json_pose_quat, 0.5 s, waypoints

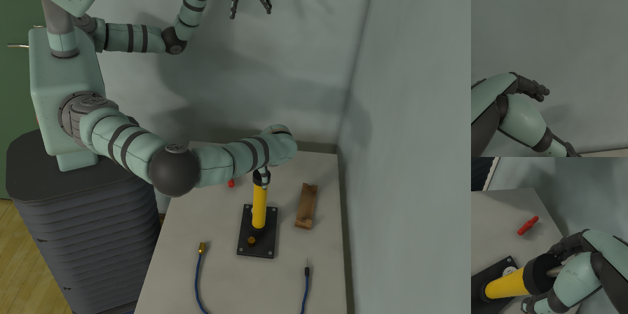R 439 -335 984, -2 -10 -99, 20 98 -10, 57, tips 13 4 104, 18 74 105, 3 74 105. L 522 -25 1300, -13 -80 -59, -94 28 -18, 81, tips 13 10 103, 18 -89 104, 3 -90 105. Base. Camera 97 -1040 1799, 26 68 -69, 94 -35 0
{"right": {"position": [0.439, -0.335, 0.984], "rotation": [0.003, -0.099, -0.994, 0.052], "gripper": 0.057, "thumb": [0.013, 0.004, 0.104], "index": [0.018, 0.074, 0.105], "middle": [0.003, 0.074, 0.105]}, "left": {"position": [0.522, -0.025, 1.300], "rotation": [0.311, 0.500, -0.738, 0.330], "gripper": 0.081, "thumb": [0.013, 0.010, 0.103], "index": [0.018, -0.089, 0.104], "middle": [0.003, -0.090, 0.105]}, "base": [0.000, 0.000, 0.000]}

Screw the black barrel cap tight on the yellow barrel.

{"right": {"position": [0.438, -0.333, 0.987], "rotation": [-0.036, 0.436, -0.896, 0.078]}, "left": {"position": [0.523, -0.023, 1.300], "rotation": [0.312, 0.500, -0.737, 0.330]}}
